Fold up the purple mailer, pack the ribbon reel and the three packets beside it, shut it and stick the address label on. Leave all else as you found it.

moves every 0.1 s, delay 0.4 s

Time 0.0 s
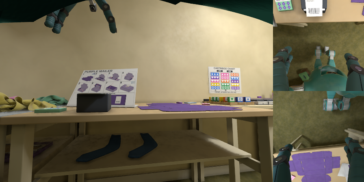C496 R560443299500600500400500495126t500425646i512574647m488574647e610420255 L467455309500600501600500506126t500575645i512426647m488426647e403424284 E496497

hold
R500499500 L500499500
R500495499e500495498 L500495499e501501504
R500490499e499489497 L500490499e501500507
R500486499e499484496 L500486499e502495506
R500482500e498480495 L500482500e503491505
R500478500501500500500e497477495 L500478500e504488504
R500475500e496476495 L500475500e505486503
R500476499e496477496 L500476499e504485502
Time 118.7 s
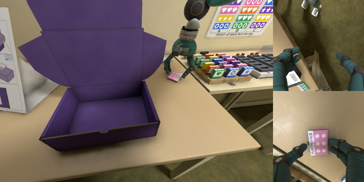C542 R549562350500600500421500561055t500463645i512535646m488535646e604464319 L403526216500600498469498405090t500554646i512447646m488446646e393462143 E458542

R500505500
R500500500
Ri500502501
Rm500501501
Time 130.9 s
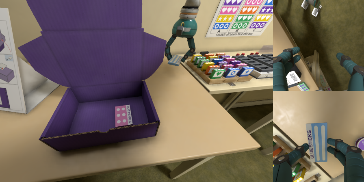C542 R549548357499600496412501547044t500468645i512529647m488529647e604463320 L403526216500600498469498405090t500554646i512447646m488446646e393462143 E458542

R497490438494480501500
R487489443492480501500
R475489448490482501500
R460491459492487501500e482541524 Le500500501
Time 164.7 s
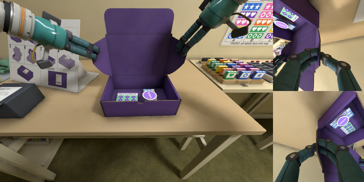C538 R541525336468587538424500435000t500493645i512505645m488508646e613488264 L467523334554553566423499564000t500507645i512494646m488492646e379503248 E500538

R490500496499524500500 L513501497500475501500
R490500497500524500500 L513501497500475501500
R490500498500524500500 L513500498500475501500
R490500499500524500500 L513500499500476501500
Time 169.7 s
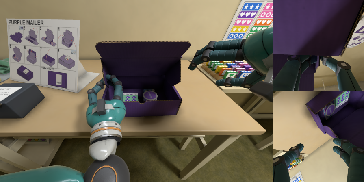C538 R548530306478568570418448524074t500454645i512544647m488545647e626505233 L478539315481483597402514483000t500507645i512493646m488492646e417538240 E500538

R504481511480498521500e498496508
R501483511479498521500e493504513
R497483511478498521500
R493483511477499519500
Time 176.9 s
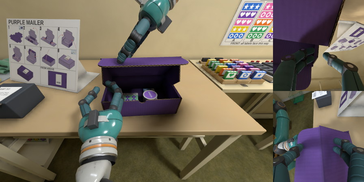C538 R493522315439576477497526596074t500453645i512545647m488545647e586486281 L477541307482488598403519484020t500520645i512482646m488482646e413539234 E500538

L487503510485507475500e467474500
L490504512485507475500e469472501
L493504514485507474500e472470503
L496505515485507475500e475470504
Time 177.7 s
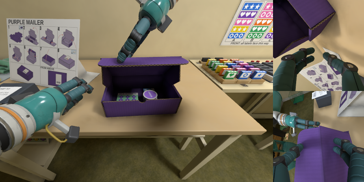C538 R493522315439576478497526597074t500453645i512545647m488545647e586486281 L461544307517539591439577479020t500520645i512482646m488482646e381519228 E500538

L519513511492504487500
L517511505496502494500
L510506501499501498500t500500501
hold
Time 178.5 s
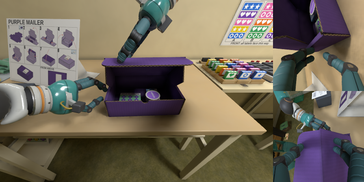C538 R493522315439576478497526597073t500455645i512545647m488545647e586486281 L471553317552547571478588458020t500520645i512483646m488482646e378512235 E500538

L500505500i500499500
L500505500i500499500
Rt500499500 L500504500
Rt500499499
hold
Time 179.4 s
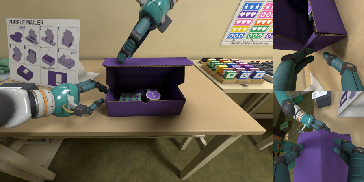C538 R493522315439576478497526597074t500454646i512545647m488545647e586486281 L471555317552547571478588458021t500520646i512482647m488482646e379514234 E500538

L500507500
L500506500
hold
hold
L500499500
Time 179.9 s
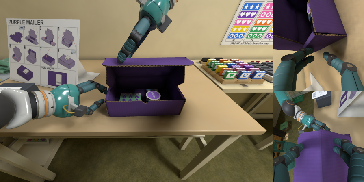C538 R493522315439576478497526597074t500454645i512545647m488545647e586486281 L471555317552547571478588458021t500520646i512482647m488482646e379514234 E500538

L498492500
L496485501500501500500
L498481501500502500500
L503483501499503500500
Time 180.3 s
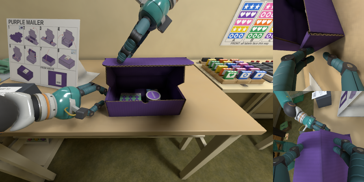C538 R493522315439576478497526597074t500454645i512545647m488545647e586486281 L471557317552547571478588458021t500520646i512482647m488482646e380515233 E500538

L509492502
Rt500501501 L512502502500501500500
L509504500
hold
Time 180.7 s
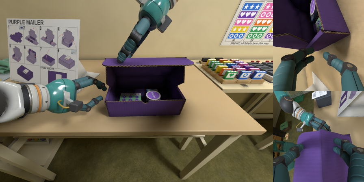C538 R493522315439576478497526597074t500454645i512545647m488545647e586486281 L470552317553547571477588459021t500520646i512482647m488482646e377511235 E500538

Li500501500
hold
Rt500501500
L500503500
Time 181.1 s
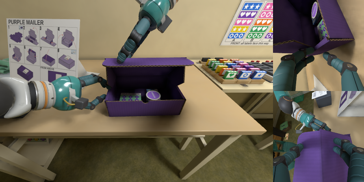C538 R493522315439576478497526597074t500454646i512545647m488545647e586486281 L474550317555547569476588459021t500520646i512481647m488482646e379511238 E500538

Rt500501499 L500504500
L500505500500500500500
L501505500i500503500
Li500505499
hold
Li500507499
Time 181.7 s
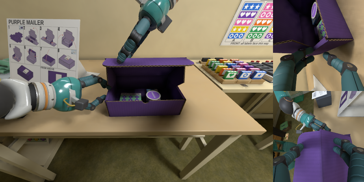C538 R493522315439576478497526597074t500454646i512545647m488545647e586486281 L474551317555547569476588459021t500520646i512480647m488482646e379511238 E500538

Li500508499
Li500509498
R504503499505500500500 L500504501
R508506499510501499500 L500506501i500510498
R506509501513500497500t500500501
R502512504513499494500 Li500511498
R499513507510500493500 Li500512497
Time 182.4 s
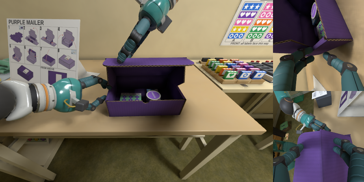C538 R493522315439576478497526597074t500454645i512545647m488545647e586486281 L474551317555546569477588459022t500520646i512478647m488482646e379512237 E500538

R499513509506500493500t500503500 L500506500i500513497
R499514509502499494500t500505500 Li500514497
R499515509499500495500 Li500515496
R500516509497500495500t500507500 Li500516496
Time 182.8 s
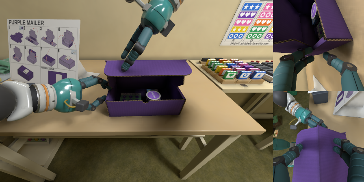C538 R495525315442580489497511599076t500452645i512545647m488545647e590486280 L474552317555546569477589460022t500520646i512478647m488482646e379512237 E500538

R500515508496500495500t500508500 L500507501
R500516505499500495500t500509500 Li500517495
R500515502t500506500i500499500m500499500 L500506500i500518495
R500511501501500499500t500508500i500496500m500493500
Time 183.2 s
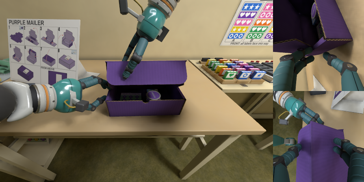C538 R495532319450587493498506600078t500450646i512545647m488545647e586485282 L474552317555546570477589460023t500520646i512478648m488482646e379513237 E500538

Rm500493500 L500507501i500519494
Ri500496500 Li500520494
L500507500
Li500521494
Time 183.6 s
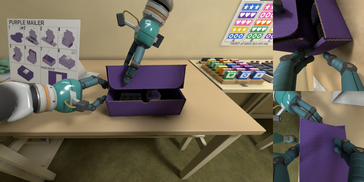C538 R494537320456589491498509600079t500451645i512545647m488548646e582486283 L474552317556545570477589460022t500520646i512478647m488482646e379513237 E500538

R501507499503500500500 Li500521493
R501511496509500500500 Li500522493
R501513494512500500500t500506500 L500507500
R501513494512501500500t500505500i500501500m500495501 Li500523492
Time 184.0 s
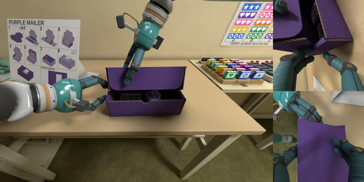C538 R494538320456589493497507600076t500451645i512541647m488548646e582486283 L474552317556545570477589460022t500520646i512478647m488482646e379513237 E500538

R501513495509501500500t500503500i500502500m500496501
R501513495506500500500i500503500 Li500523492
R501511496500500499500t500502500m500496500e501501499 L494504499
R501509498493500498500t500504500i500501500m500494500 L486499497i500523492
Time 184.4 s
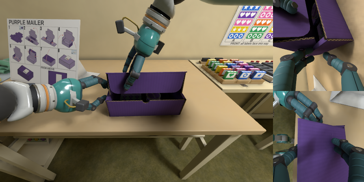C538 R494540319456590502497497600075t500451645i512540647m488547646e586488281 L474551317556545570478589460022t500520646i512479647m488482646e379513237 E500538

R501508500489501497500t500508500i500498499m500490500 L478494495
R501509500487501497500t500509500i500497500 L472490493i500514494
R501509500486501498500t500510500i500497500m500489501 L470485492i500489504
R501512500485501499500t500511500i500497500m500488502 L470487490i500483506
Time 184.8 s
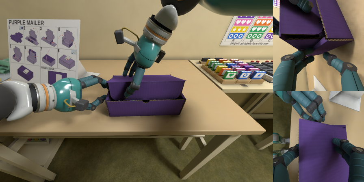C538 R494544316456589514497483599079t500450645i512542647m488550646e588489279 L473551317556545570477589460021t500520646i512481647m488482646e379512237 E500538

R502512500488500500500t500513500m500486502 L465489487500499499500i500483506
R502511500491500500500i500498500 L457493483501498498500
R501510500493501499500t500513500i500499500m500486502 L451496479501497498500
Rt500497500i500507500m500498501 L449496476501496498500
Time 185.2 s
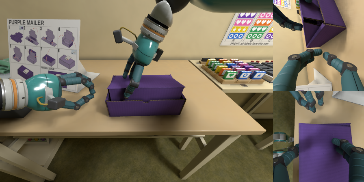C538 R494545316459591503497496600080t500449645i512540646m488552644e585488281 L462547314555547569476588459012t500520646i512499641m488482646e371502232 E500538

Ri500507500 L448497475501496498500
Rt500494500m500502501 L459499481501497499500
L482500492
hold
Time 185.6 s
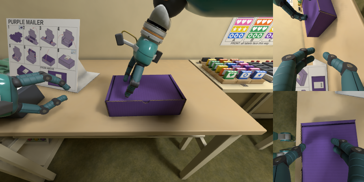C538 R495547316459591495497504600063t500460645i512538646m488544646e583489281 L444543306554546571479589459020t500520646i512483647m488482646e362490216 E500538

hold
hold
R500500500500500500500 L500500500
hold
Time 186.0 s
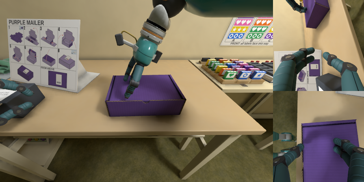C538 R495547316459591494498505600073t500455645i512544646m488545647e582489282 L428542299552544573482589459020t500520646i512482647m488482646e360483201 E500538

hold
hold
hold
R499502499498500500500m500500499 L489503495501499499500
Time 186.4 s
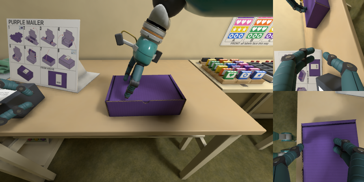C538 R495547316460591495498505600073t500454645i512545646m488545647e583489281 L428542299552544574482590459020t500520646i512482647m488482646e360483200 E500538

R500503498 L476505489502498497500
R500503498498500500500 L462504483501497497500
Rm500499500 L452501480501496497500
L448501479501496497500
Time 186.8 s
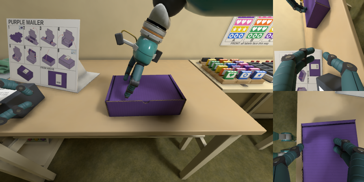C538 R495546316459591495498505600074t500454645i512545646m488545647e583489281 L428542299552544574482590459020t500520646i512482647m488482646e360483200 E500538

Rm500498501 L447502480501495497500
L448504484502494497500
Rm500497501 L452507488502494497500
L465510497501494497500
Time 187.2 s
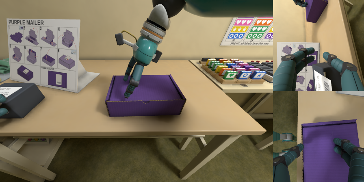C538 R495547316459591493498507600074t500454645i512545646m488547646e582489281 L413543293550540577488591460020t500520646i512482647m488482646e361482187 E500538

L479511506501495497500
L491508506501497498500
Rm500497500 L498503502
R500503498
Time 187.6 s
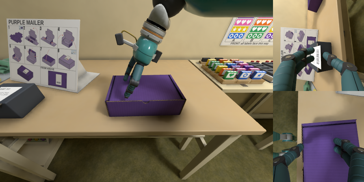C538 R495547316459591493498506600074t500454645i512545646m488546646e582489281 L389544286546536581495592462020t500520646i512482647m488482646e363480177 E500538

Rm500497500
Rm500496501
R500505498
R500506498
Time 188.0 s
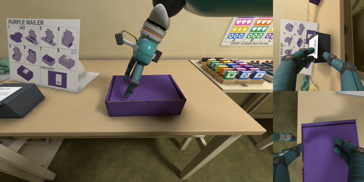C538 R495546316459591493498506600074t500454645i512545646m488546646e582489281 L384547288543534584500593463020t500520646i512482647m488482646e364484178 E500538

R500507498
R500508498
hold
Rm500497501
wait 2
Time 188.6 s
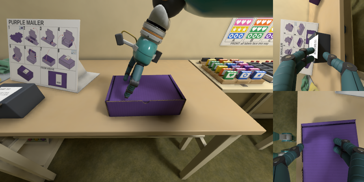C538 R494547316459591494498505600074t500454645i512545646m488545646e582489281 L384547288543534584500593463020t500520646i512482647m488482646e364484178 E500538

R509495501497499497500t500505500i500495500m500494500 L506499506500501500500
R520483506496499494500 L513498511500502500500
R533474515497499491500t500505500i500495500m500495500 L513499513500502500500
R543476518497499488500t500505500i500495500m500495500 L510503512
R548481520497498486500t500505500i500495500m500495500 L505503507
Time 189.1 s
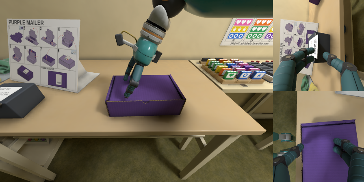C538 R495547316460591494498505600073t500454645i512545646m488545647e582489281 L384547288543534584500593462020t500520646i512482647m488482646e364484178 E500538

R549485521497498486500t500505500i500495500m500495500
R548487521497499486500t500505500i500495500m500495500
R545490519497498486500t500505500i500495500m500495500
R537493516498498489500t500505500i500495500m500495500e497485503
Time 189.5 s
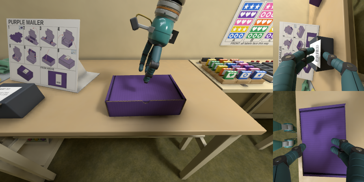C538 R511537322475596490497510599060t500461645i512539646m488537647e585481283 L389547293545534583499593463020t500520646i512482647m488482646e363486182 E500538

R527496512499499492500t500505500i500495500m500495500
R515498506499500495500t500505500i500495500m500495500
Rt500505500i500495500m500495500
Rt500505500i500495500m500495500
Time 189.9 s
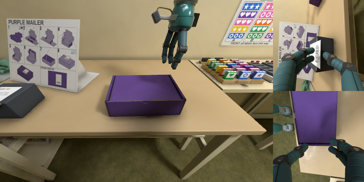C538 R532532331495599485497515599049t500466645i512533646m488532647e585473284 L389547293545534583499593462020t500520646i512482647m488482646e363486183 E500538

Rt500505500i500495500m500495500
Rt500505500i500495500m500495500
Rt500505500i500495500m500495500
Rt500505500i500495500m500495500 Lt500494500i500505500m500504501
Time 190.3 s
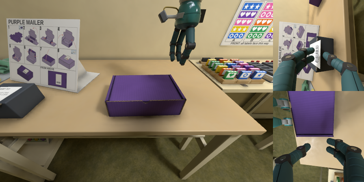C538 R538531333500599483498517599039t500471646i512528647m488527647e585470285 L389547293545534583499593462020t500520646i512482647m488482646e363486183 E500538

Rt500505500i500495500m500495500
Rt500505500i500495500m500495500 Lt500494500i500505500m500505500
Rt500505500i500495500m500495500 Lt500494500i500505500m500506500
Rt500505500i500495500m500495500 Lt500494500i500505500m500506500
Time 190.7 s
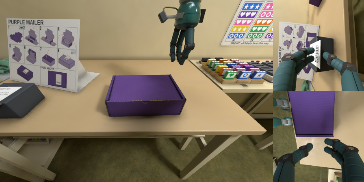C538 R538531333500599484498516599026t500478645i512522646m488521647e585470285 L389547293545534583499593462020t500519646i512482647m488482646e363486183 E500538

Rt500505500i500495500m500495500 Lt500494500i500505500m500506500
Rt500505500i500495500m500495500 Lt500494500i500506500m500506500
Rt500505500i500495500m500495500 Lt500498500i500503500m500503500
Rt500505500i500495500m500495500 Lt500491496i500507497m500508497
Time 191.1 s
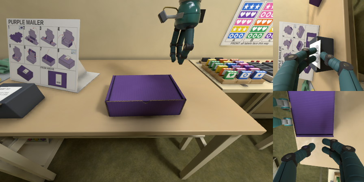C538 R538531333500599484498516599016t500483645i512517647m488516647e585470285 L389547293545534583499593462008t500513646i512488647m488487647e363486183 E500538

Rt500505500i500495500m500495500 Lt500482489i500513493m500515492
Rt500504500i500495500m500495500 L500494498t500475483i500519489m500522488
Rt500501500i500499500m500499500 L499482494t500480487i500515492m500517490
Rt500508496i500493497m500493497 L504471490t500480488i500515492m500517491
